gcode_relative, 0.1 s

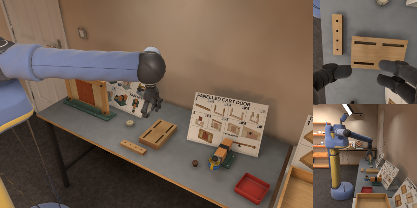R 693 -428 208, -1 0 -100, 99 15 -1, 46, tips 0 -35 159, 15 34 160, -15 34 160. Base. Camera -238 -1304 1101, 62 56 -54, 66 -75 -2

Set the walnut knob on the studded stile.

G91 G1 X-0.9 Y-25.6 Z-10.2 A0.0 B0.0 C0.0 S46.6
